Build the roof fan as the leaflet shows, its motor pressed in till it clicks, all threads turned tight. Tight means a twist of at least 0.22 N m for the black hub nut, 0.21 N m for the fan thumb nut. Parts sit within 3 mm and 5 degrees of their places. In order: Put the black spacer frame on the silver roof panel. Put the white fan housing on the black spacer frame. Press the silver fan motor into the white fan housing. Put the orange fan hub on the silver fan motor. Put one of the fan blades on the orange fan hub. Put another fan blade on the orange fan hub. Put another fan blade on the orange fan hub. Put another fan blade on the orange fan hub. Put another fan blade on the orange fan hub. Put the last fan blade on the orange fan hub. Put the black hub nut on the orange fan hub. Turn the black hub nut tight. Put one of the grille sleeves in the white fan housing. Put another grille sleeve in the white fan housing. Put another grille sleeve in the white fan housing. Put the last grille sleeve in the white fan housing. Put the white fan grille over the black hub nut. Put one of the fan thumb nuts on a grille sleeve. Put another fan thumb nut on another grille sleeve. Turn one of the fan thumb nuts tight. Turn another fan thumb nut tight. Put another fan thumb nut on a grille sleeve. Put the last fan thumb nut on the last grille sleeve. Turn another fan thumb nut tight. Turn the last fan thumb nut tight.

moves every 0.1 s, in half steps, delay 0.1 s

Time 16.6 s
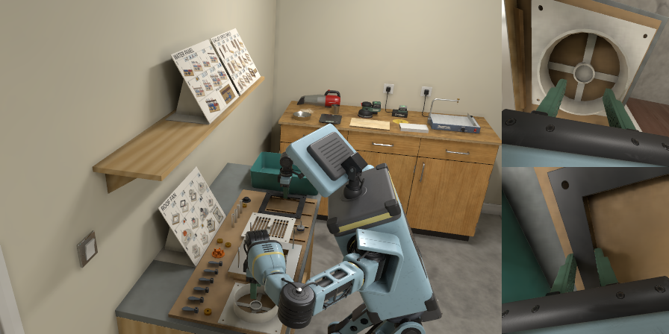C525 R552776760505600503476505403029e624714742 L509760553500600500474500404058e534709480

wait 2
R500482500
R499460495
R492444467
R485438437
R481440413499498502500
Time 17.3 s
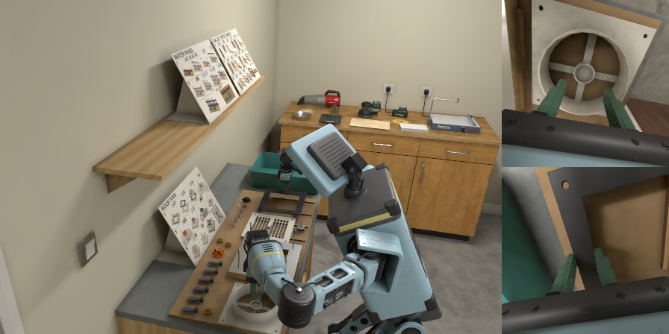C525 R552768756505600504475505403029e625713742 L509760553500600500474500404058e534709480

R477446399
R476448394496500502500
R477448392
R477448392496500500500
R475452391e442504499
